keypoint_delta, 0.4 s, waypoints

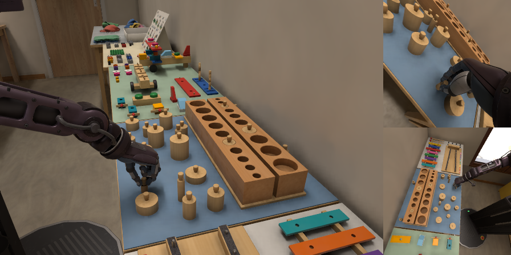R -111 390 509, 0 100 0, 86 0 51, 5, tips 13 30 105, 20 48 106, 6 48 106, -8 33 52, -18 33 47. Base. Camera 423, 0 45 89, 100 1 0

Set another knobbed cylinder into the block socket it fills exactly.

R509461499505501502496501497t501509497i499496499m500496498r500501498l500501498 B500500500
